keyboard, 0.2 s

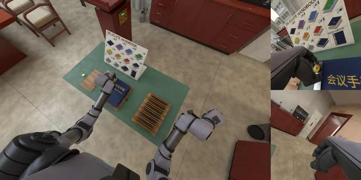R 441 584 82, 37 91 17, 83 -41 37, 15, tips 15 31 125, 22 61 125, 5 62 125, -12 62 121, -31 63 110. L -189 725 397, 5 100 2, -6 3 -100, 29, tips 15 -25 124, 23 -71 126, 5 -68 125, -12 -42 59, -27 -39 54. Base. Camera 807, 0 92 39, 100 0 0

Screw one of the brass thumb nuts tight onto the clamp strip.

L> d6 s2 j1 thumb 0 0 1 index -1 1 0 middle 0 2 1 ring 0 1 4 little 0 1 3
